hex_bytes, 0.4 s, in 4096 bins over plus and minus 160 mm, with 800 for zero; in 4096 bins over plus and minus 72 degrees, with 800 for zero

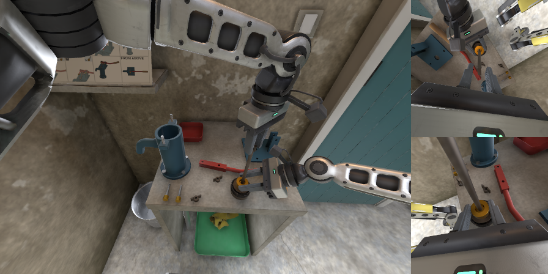R 126 428 264, -78 59 20, 25 0 97, 39. L 123 263 265, 0 100 0, -80 0 -60, 28. Base. Head 3 41. Camera 494, 0 66 75, 100 0 0

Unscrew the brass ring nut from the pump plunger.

800800800800800800BC18007FE8048007FF7F9FFF800800800800800
